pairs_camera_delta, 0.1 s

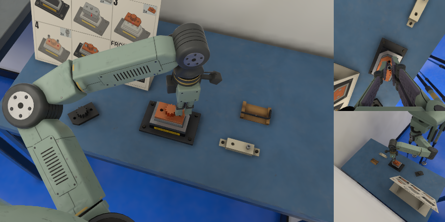R 44 -11 790, -1 49 87, 13 87 -48, 10. Base. Camera 796, 1 -49 -87

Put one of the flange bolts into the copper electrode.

position x=+0 y=+2 z=+3 rotation rx=+0.0 ry=-0.1 rz=-0.1 grip=-10 | base forward=+0 left=+0 turn_left=+0.0
